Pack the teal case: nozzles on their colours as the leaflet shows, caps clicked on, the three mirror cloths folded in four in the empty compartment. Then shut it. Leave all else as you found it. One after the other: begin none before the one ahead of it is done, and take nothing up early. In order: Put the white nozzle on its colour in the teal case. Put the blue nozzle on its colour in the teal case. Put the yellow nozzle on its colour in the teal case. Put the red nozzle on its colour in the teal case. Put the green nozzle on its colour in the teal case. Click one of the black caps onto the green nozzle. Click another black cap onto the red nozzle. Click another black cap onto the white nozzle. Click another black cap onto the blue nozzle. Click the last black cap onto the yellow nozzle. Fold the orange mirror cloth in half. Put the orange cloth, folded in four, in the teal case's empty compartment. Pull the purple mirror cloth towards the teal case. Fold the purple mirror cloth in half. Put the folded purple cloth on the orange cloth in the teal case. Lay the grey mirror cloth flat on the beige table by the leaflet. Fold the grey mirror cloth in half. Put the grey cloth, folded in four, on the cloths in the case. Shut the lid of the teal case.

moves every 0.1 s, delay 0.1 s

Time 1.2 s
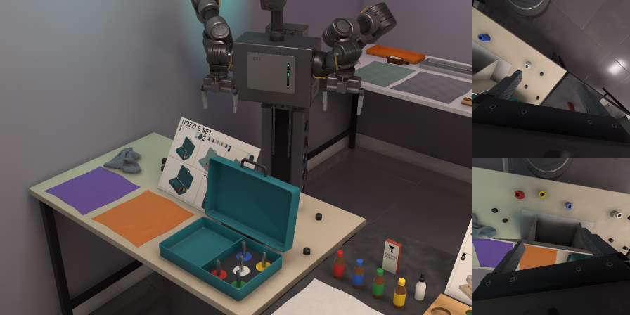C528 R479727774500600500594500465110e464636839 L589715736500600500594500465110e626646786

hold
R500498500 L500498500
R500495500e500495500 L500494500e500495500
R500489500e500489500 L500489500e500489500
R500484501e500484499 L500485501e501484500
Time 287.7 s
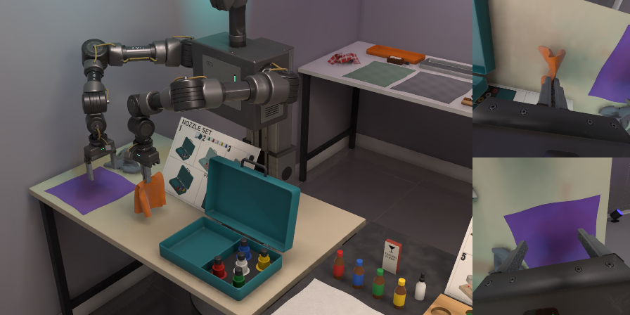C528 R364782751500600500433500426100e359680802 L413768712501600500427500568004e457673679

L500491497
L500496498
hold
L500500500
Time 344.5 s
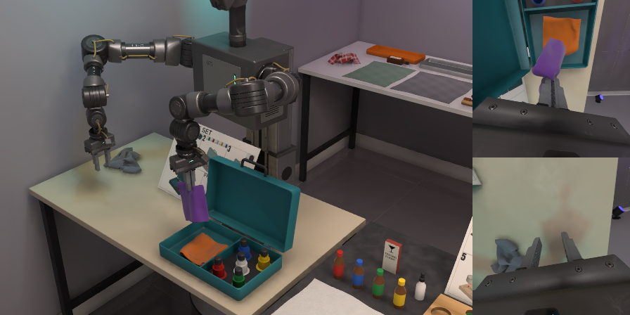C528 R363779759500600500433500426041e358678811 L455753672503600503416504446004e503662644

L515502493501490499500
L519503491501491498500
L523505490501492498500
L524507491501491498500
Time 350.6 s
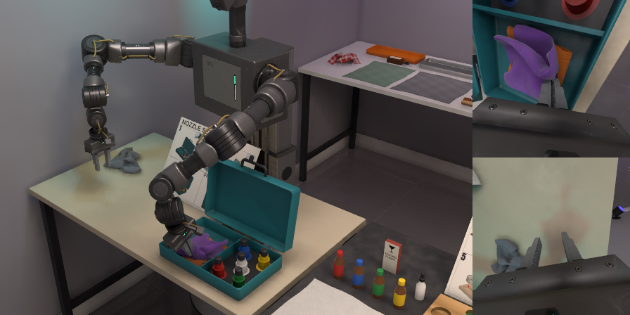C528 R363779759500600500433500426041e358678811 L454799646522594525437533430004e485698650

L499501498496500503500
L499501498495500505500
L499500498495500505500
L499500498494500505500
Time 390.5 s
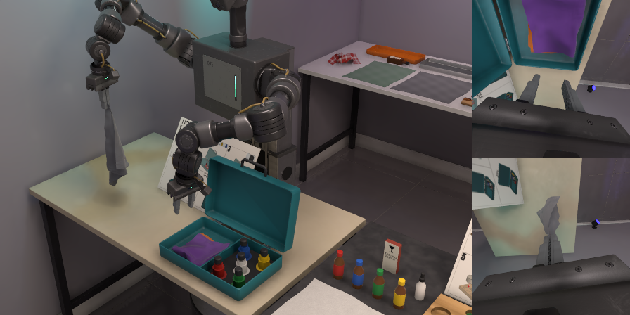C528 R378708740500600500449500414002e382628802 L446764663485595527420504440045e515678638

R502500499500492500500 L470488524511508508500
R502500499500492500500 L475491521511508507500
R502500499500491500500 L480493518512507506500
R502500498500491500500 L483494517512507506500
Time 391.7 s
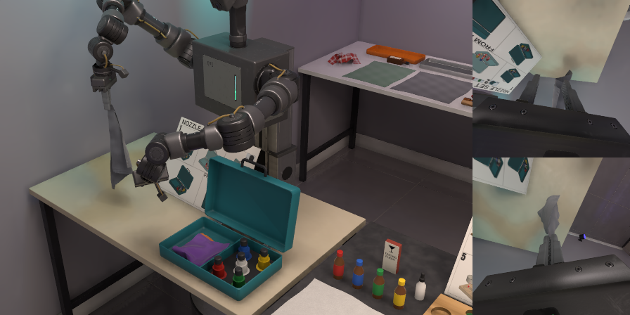C528 R380708738500600500483500401002e384626800 L418755690484564575404507474045e494689645

R503499498500491500500 L477494524513508505500
R503499498500491500500 L476494524513508505500
R502500499500492500500 L477494523512507505500
R501500499500493500500 L479494520511506505500
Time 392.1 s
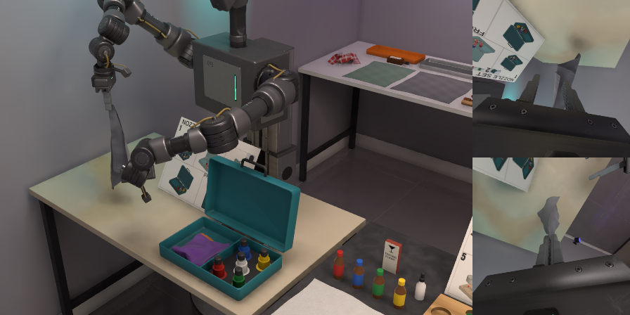C528 R382708737500600500495500400002e385626799 L408753701490547588401504486045e481694653

R501500499500493500500 L483496517509505504500
R502500499500495500500 L487497513507504503500
R502500500500496500500 L491497509505503502500
R501499500 L496498504
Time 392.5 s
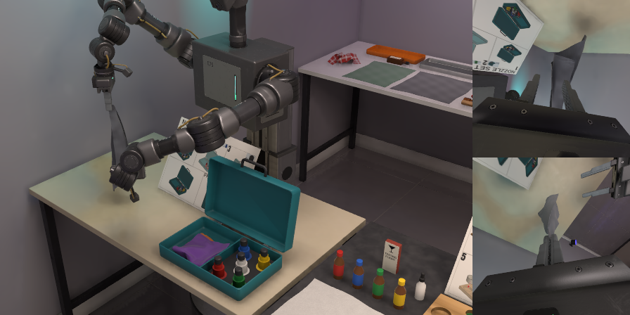C528 R382708736500600500504500400002e386625799 L401751708495535593400500494045e470698662

L499500502
L500500500500500500500
hold
hold
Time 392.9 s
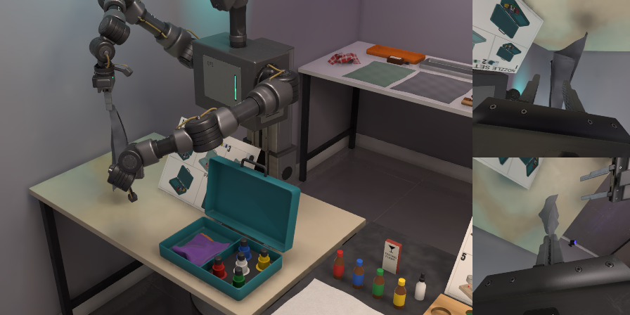C528 R382708736500600500505500400002e386625799 L400751708495534594400500495045e469698664

hold
hold
hold
hold
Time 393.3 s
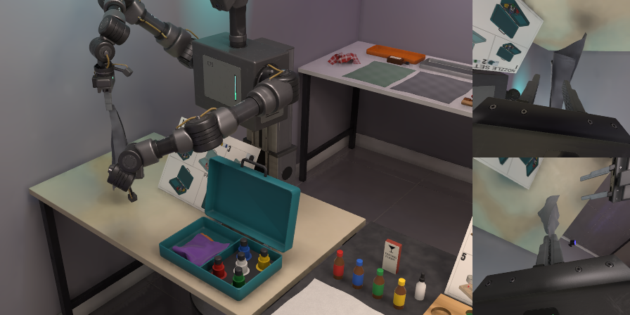C528 R382708736500600500505500400002e386625799 L400751708495534594400500495045e469698664

hold
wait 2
L499502505500500500480
L498504512
L497507519
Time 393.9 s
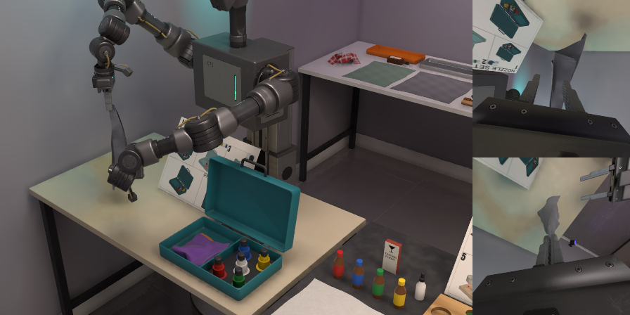C528 R382708736500600500505500400002e386625799 L400751709495534594400500495045e469698664

L495508523
L495509525
L496509526
L497509526
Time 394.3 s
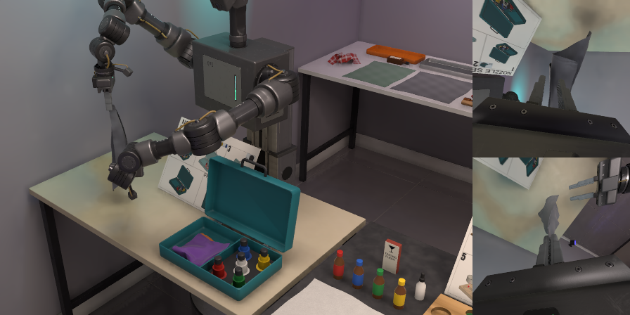C528 R382708736500600500505500400002e386625799 L399755720496534594400500495025e467704667

L498509525
L499507519
L499504511
L500502505
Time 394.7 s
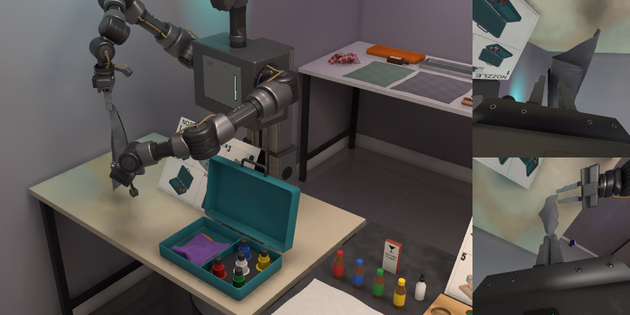C528 R382708736500600500505500400002e386625799 L398758728496534594400500495025e467707668

L500500502
hold
hold
hold
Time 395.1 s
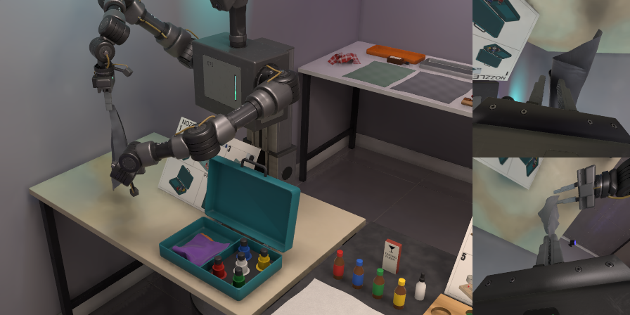C528 R382708736500600500505500400002e386625799 L398758730495534594400500495025e466708669

hold
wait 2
L500500500500500500476
hold
hold
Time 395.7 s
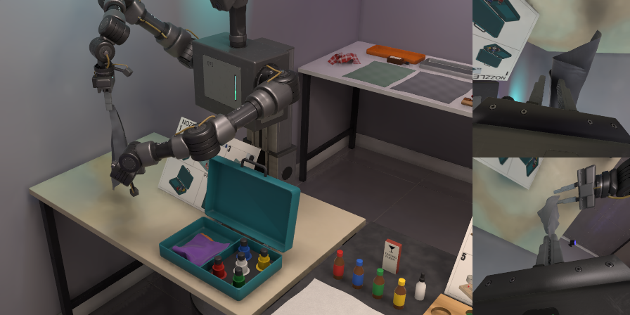C528 R382708736500600500505500400002e386625799 L398758730495534594400500495024e466708669

hold
hold
hold
hold
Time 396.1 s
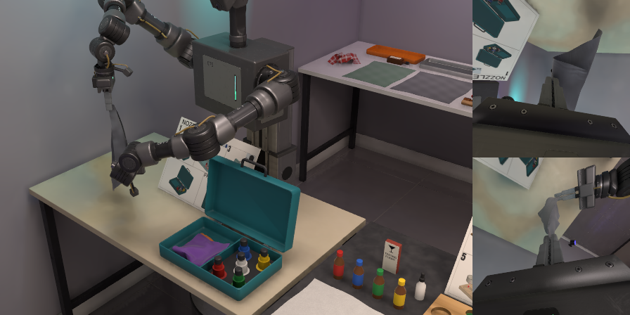C528 R382708736500600500505500400002e386625799 L398758730495534594400500495002e466708669

hold
hold
R499500498500501500500 L501497496498499500500
R498501496499503500500 L503494491496497499500
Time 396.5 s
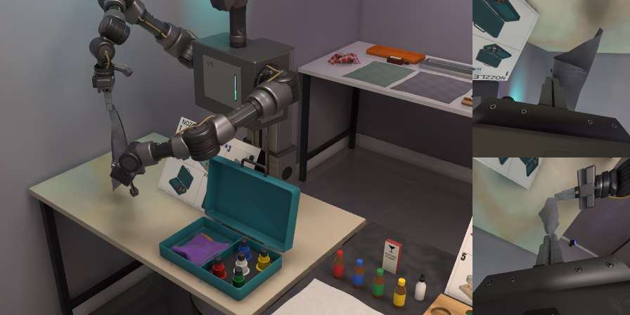C528 R382708736500600500505500400002e386625799 L398758730495535594400500495002e466708669

R497501494499505500500 L504492486493495498500
R496501493499506501500 L505491483492494497500
R495501492499507501500 L505489481491494496500e515480484
R494501492499507501500 L506488480490493496500
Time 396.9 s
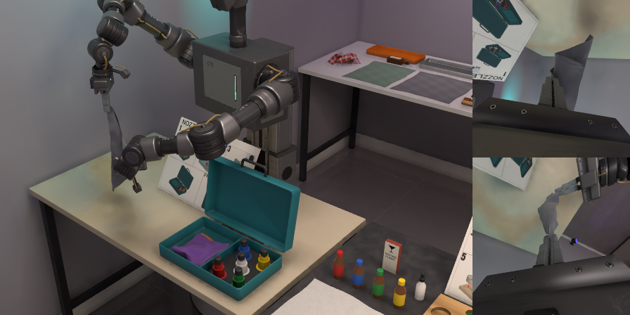C528 R380708733499600499496499400002e386627797 L400754722489546588401503486002e473701661

R493501491498507501500 L505488479489493496500
R494501491498507501500 L505488479489493496500
R494501491498508501500 L506487479490493496500
R493501491499508501500 L506488480490493496500
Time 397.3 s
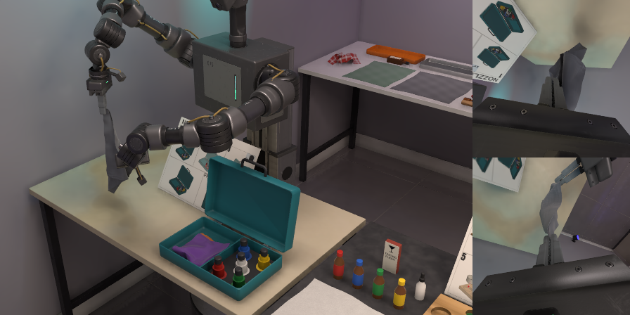C528 R377709730498600497486497401002e386628795 L401750714483559579403505476002e477694656

R493502490499507500500 L506488479490493496500
R493503490499507500500 L506488478489493496500
R493503490498508501500 L505488479489493497500
R493503490498508501500 L505489481489492497500
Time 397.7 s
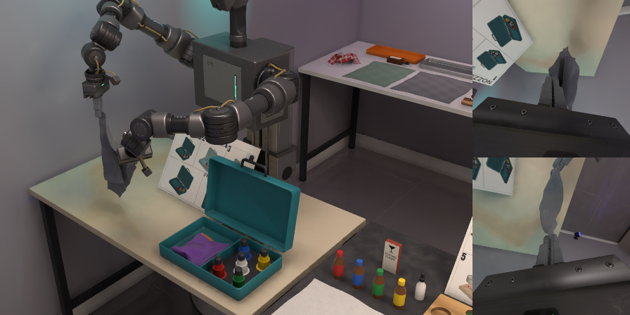C528 R374710725497600496474495404002e386630790 L404744704478573565407504464002e483684652

R494504491498507501500 L505491483490492496500
R494505491498507501500 L504492484490493496500
R493505491498508501500 L502493483489493496500
R493506491499508501500 L501494483489493496500
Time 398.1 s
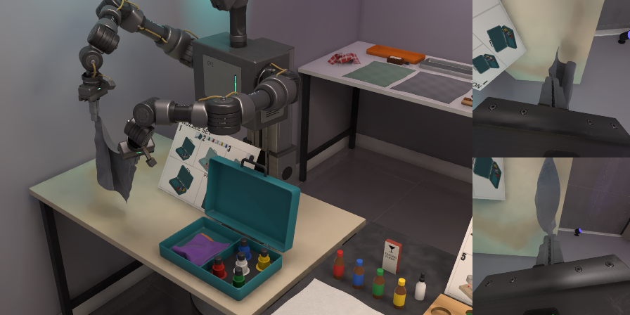C528 R371712722495600494465492407002e385632788 L405741697476582552411503454002e484678651

R493508491498507501500 L500494483489493497500
R493510490497507501500 L500494482489493497500
R493511490496507501500 L500495481489493497500
R493513490496507502500 L498496481489493497500
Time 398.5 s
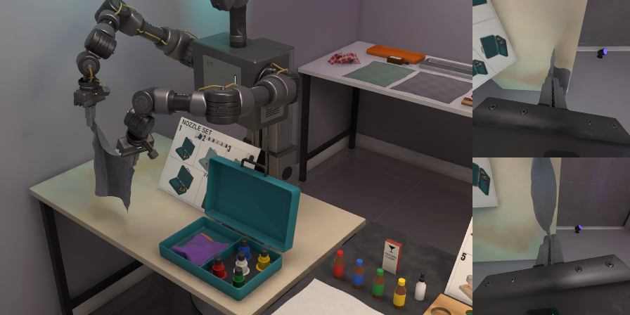C528 R368716717493599491455489411002e384636785 L405738689475590536416498445002e484671652

R492514490496506502500 L497496480489493497500
R493515490497506502500 L497497480489493497500
R493515490497506501500 L496498480488493497500
R493516489497505501500 L496498482488493497500
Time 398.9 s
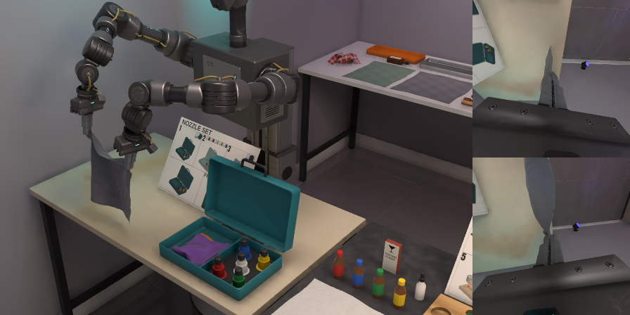C528 R365722713489599488447484417002e382640783 L404737681476595518422492438002e481665656

R492516489496505502500 L496498483489493497500
R493516490496506502500 L496498484489493498500
R493515491496506501500 L497499484488493498500e488488514
R493515490497506501500 L497498484489493497500e489485516
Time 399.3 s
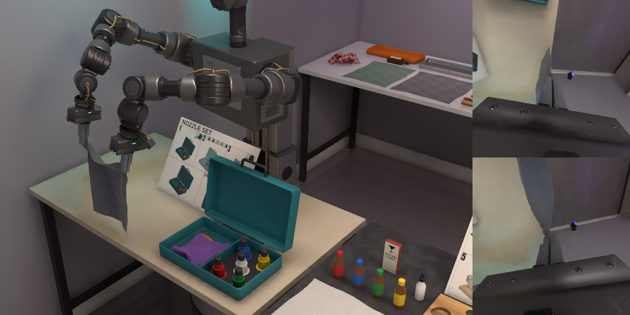C528 R361729709486598484441479422002e380646781 L402736673478598500428484432002e477661661

R493513491497505502500 L497498485490494497500e489487516
R495511493498504501500 L497498488492495498500e490491514
R496508495498503501500 L499499491493496499500e492494510
R497506496498502501500 L499499493495497499500
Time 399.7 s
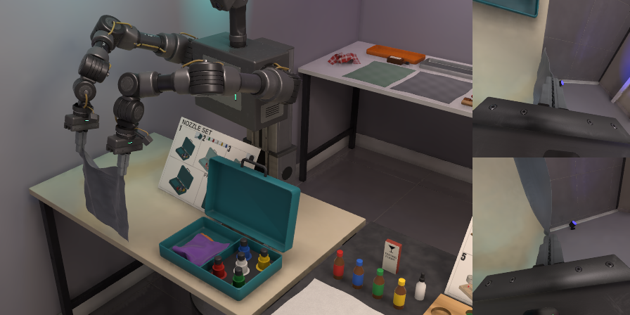C528 R358734705484597481436475427002e379651778 L400736668482597485434476429002e472656667

R499503498
R500501499500501500500 L500500499499499500500
hold
hold
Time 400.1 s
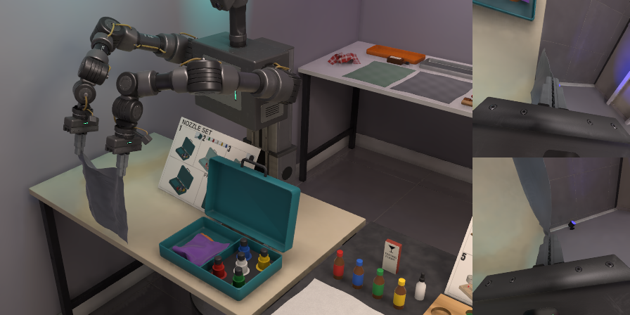C528 R358735705483597481435474428002e379652777 L400735666483597481435474429002e471655669

hold
R500499501
hold
hold
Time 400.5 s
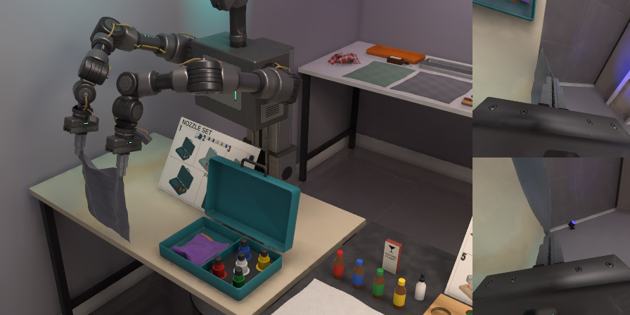C528 R358735705483597481435474428002e379652777 L400735666483597481435474429002e471655669

hold
hold
hold
hold
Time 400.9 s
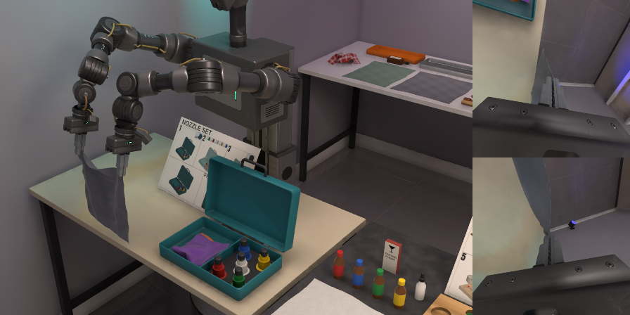C528 R358735705483597481435474428002e379652777 L400735666483597481435474429002e471655669

hold
hold
hold
R495500498498500501500 L496500497498500502500
R489501497497500502500 L492501493496500503500
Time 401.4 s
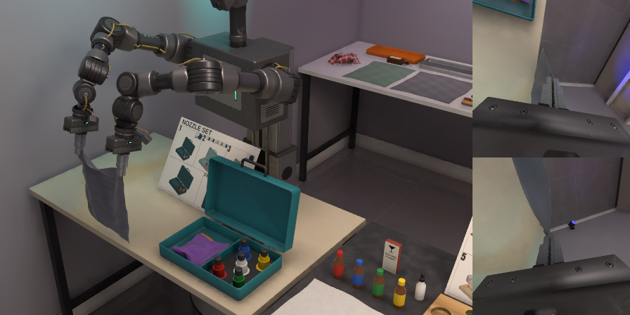C528 R358735705483597481435474428002e379652777 L400735666483597481435474429002e471655669

R484503496496500504500 L488504490495500504500
R481506495494500505500 L486508489494500505500
R485513496494500505500 L490515493494500506500
R491519497494500504500 L496520497495500505500
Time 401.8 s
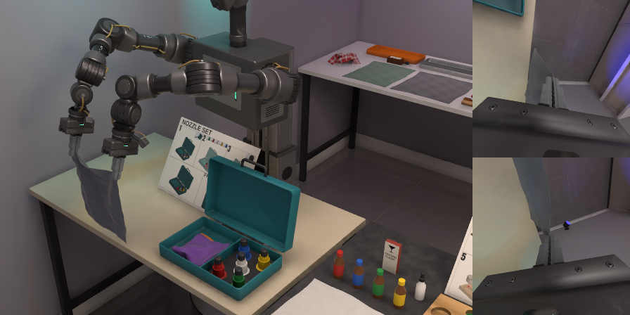C528 R352737703478594475437467430002e377654779 L395737662477594475437466430002e469657670

R497521500495500504500 L501522501496500503500
R502521504496500503500 L505521504497500502500
R507520508 L508519509
R510519512500500500500 L511516513
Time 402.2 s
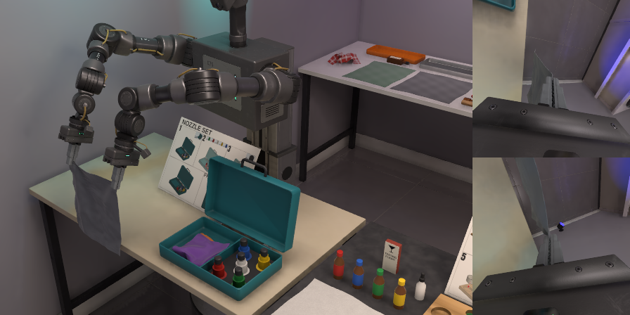C528 R350745703472591469439459432002e373659782 L395746663472591469438459433002e469663668

R513516514 L512516514501500500500
R513515515 L512516514501500499500e501504498
R512516514501500499500e497503504 L512515514502500499500
R512517514502500498500 L512516515502500498500
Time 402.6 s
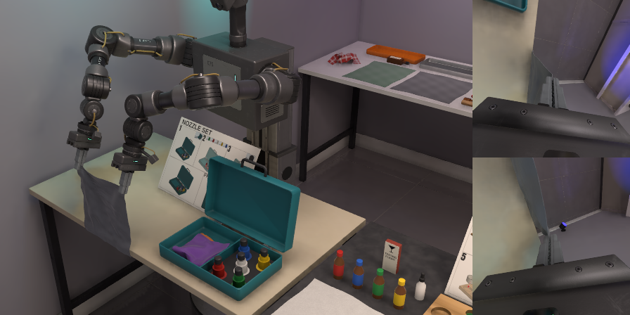C528 R355754709473591469439459432002e370662785 L401754669473591470438459432002e470666666

R512517514503500498500 L512517514502500498500
R512517514502500498500 L512517513502500498500
R512518514502500498500 L512517513
R512517514 L511517514502500499500
